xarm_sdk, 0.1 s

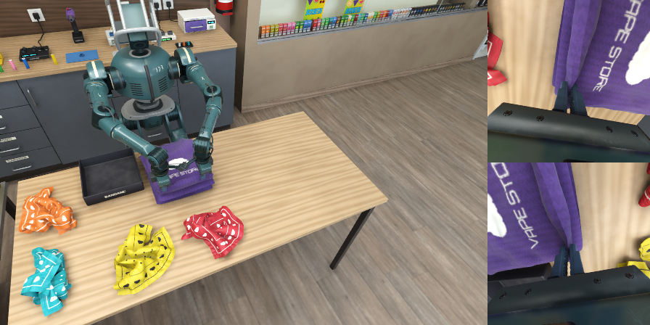R 597 -91 85, -10 -1 -99, 99 -2 -10, 7. L 596 89 82, -10 0 -100, -99 2 10, 7. Base. Camera 1458 -188 1102, -61 34 -72, 44 90 6
right.set_servo_cartesian([596.9, -90.5, 84.5, -174.1, 0.6, 88.8])
right.set_gripper_position(51)
left.set_servo_cartesian([595.8, 88.8, 81.9, 174.3, -0.4, -90.9])
left.set_gripper_position(52)
base.move(0.0, 0.0, 0.0)

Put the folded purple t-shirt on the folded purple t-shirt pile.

right.set_servo_cartesian([600.0, -90.2, 80.5, -173.2, 0.6, 89.1])
right.set_gripper_position(52)
left.set_servo_cartesian([597.8, 88.9, 77.9, 173.3, -0.2, -90.9])
left.set_gripper_position(49)
base.move(0.0, 0.1, 0.0)
